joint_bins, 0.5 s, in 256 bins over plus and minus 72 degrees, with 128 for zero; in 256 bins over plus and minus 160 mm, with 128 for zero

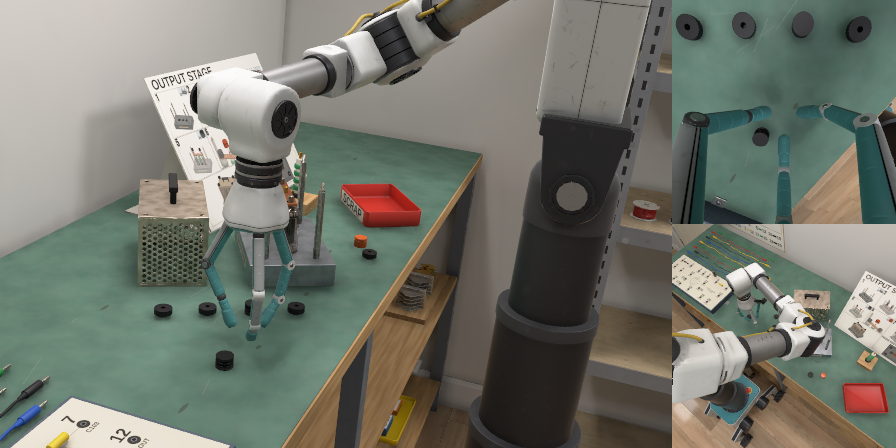R joints 51 22 -83 95 -126 85 71, 379 28 42, 0 0 -100, -100 -3 0, 36, tips 0 -24 199, 21 12 199, -21 12 199. Torso joints 541. Base. Camera 8 906 560, 27 -89 -36, -94 -32 9

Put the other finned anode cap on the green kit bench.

130 119 129 121 129 130 129 52 128 128 128 128 128 128 128 128 128 128 128 128 128
